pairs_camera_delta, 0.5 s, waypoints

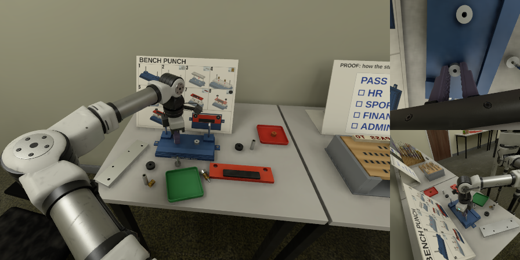R -72 33 705, 1 76 65, 27 62 -73, 18. Base. Head 5 40. Camera 515, 0 -77 -64

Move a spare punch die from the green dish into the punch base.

position x=-2 y=+3 z=+2 rotation rx=-0.1 ry=+0.0 rz=+0.0 grip=+20 | base forward=+0 left=+0 turn_left=+0.0 | head pan=-0.1 tilt=+0.0
